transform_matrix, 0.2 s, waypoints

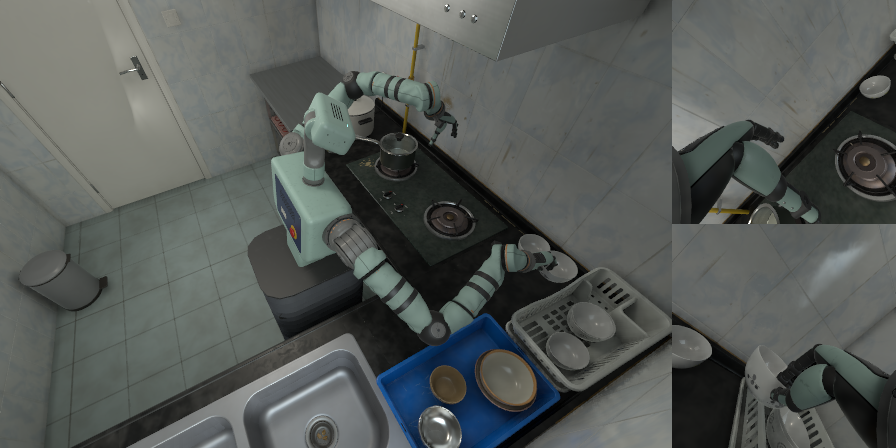R 594 -499 187, 44 -16 -89, 83 -31 47, 0, tips 12 34 104, 18 43 105, 4 45 105. L 530 -25 402, 0 0 -100, -100 0 0, 81, tips 13 10 103, 18 -89 104, 3 -90 105. Base. Camera -180 -696 1061, 25 59 -77, 89 -44 -5
right matrix: 0.348 0.829 0.437 0.594 0.938 -0.309 -0.160 -0.499 0.003 0.466 -0.885 0.187; gripper: 0.000; thumb: 0.012 0.034 0.104; index: 0.018 0.043 0.105; middle: 0.004 0.045 0.105
left matrix: 0.000 -1.000 0.003 0.530 -1.000 0.000 0.002 -0.025 -0.002 -0.003 -1.000 0.402; gripper: 0.081; thumb: 0.013 0.010 0.103; index: 0.018 -0.089 0.104; middle: 0.003 -0.090 0.105
base: 0.000 0.000 0.000

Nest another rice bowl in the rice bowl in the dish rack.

right matrix: 0.452 0.788 0.418 0.574 0.892 -0.401 -0.210 -0.534 0.002 0.468 -0.884 0.213; thumb: 0.016 0.057 0.093; index: 0.016 0.026 0.097; middle: 0.004 0.038 0.101
